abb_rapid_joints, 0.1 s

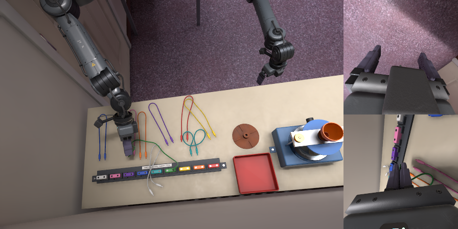R joints 79 87 -102 96 -26 -29 -2, 531 -625 848, 64 -34 -69, -76 -12 -64, 7. L joints 5 -1 -17 89 6 -94 12, 444 130 629, 0 0 -100, 0 -100 0, 94. Torso joints 339. Base. Camera 791 -454 1638, -37 5 -93, 43 89 -12
T_ROB_R: MoveAbsJ [78.6,86.6,-102.2,96.4,-25.8,-28.7,-2.0], vmax, fine, tool0;
T_ROB_R: g_MoveTo 6.6;
T_ROB_L: MoveAbsJ [4.6,-1.0,-17.4,88.9,5.7,-93.6,11.7], vmax, fine, tool0;
T_ROB_L: g_MoveTo 94.0;
Set_torso [339.0];
Set_base [0.0,0.0,0.0];

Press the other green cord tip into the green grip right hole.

T_ROB_R: MoveAbsJ [79.8,82.4,-100.9,96.2,-30.6,-29.9,29.9], vmax, fine, tool0;
T_ROB_R: g_MoveTo 0.0;
